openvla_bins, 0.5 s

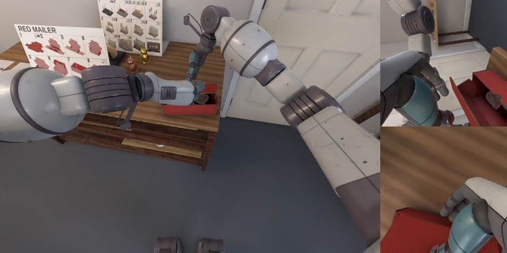R -7 -214 692, -37 91 17, 2 -18 98, 62, tips 21 18 154, 30 100 155, 6 100 154. L -17 -133 499, 17 -44 88, -98 -17 11, 30, tips 21 -33 153, 30 -83 155, 6 -84 155. Base. Camera 1343, 0 -54 -84

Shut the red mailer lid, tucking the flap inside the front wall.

128 128 128 128 128 128 136 129 128 128 128 128 128 128 128 128 132 114 156 133 125 121 65 128 128 128 128 128 128 128 128 128 128 128 128
